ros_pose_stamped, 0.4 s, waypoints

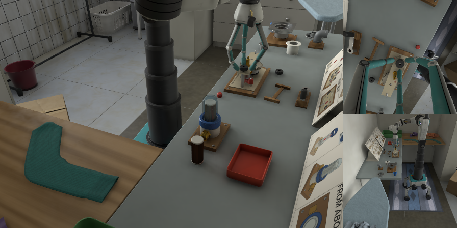R 381 -168 914, 0 0 -100, -97 24 0, 37, tips 0 -25 200, 21 12 200, -22 12 200. Base. Camera 543 -1125 1377, -34 76 -56, 92 38 -5
pose: {position: {x: 0.3810, y: -0.1678, z: 0.9143}, orientation: {x: 0.618, y: -0.787, z: 0.000, w: 0.000}}
gripper: {position: 0.0369}
thumb: {thumb_x: 0.0000, thumb_y: -0.0253, thumb_z: 0.1996}
index: {index_x: 0.0211, index_y: 0.0122, index_z: 0.1995}
middle: {middle_x: -0.0219, middle_y: 0.0119, middle_z: 0.1998}
base: {forward: 0.0000, left: 0.0000, turn_left: 0.000}

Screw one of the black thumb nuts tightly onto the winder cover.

pose: {position: {x: 0.3806, y: -0.1677, z: 0.9142}, orientation: {x: 0.931, y: -0.364, z: -0.001, w: 0.000}}
thumb: {thumb_x: 0.0000, thumb_y: -0.0251, thumb_z: 0.1995}
index: {index_x: 0.0203, index_y: 0.0130, index_z: 0.1992}
middle: {middle_x: -0.0217, middle_y: 0.0119, middle_z: 0.1999}
